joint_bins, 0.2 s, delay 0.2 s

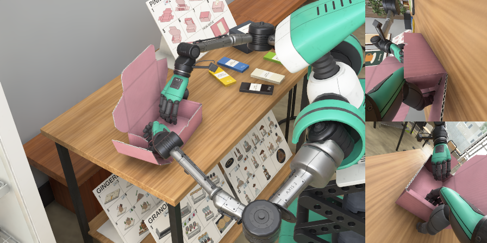R joints 105 36 -73 92 95 -66 -24, 608 -26 17, 5 0 -100, 25 97 1, 60, tips 15 9 124, 21 83 125, 4 85 125, -12 85 122, -27 87 109. L joints 77 59 -48 104 98 -47 -88, 660 157 24, 74 -16 -65, 19 98 -3, 30, tips 14 -23 124, 21 -68 126, 4 -68 125, -12 -68 121, -28 -71 109. Torso joints 57. Base. Camera 213 1254 1040, 22 -75 -62, -97 -24 -6

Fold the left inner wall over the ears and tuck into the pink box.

128 128 128 128 128 128 128 179 128 128 128 128 128 128 128 128 128 128 128 128 128 128 128 142 124 130 119 134 105 138 95 128 129 128 128 126 128 128 127 128 128 126 128 128 126 128 128 128 128 128
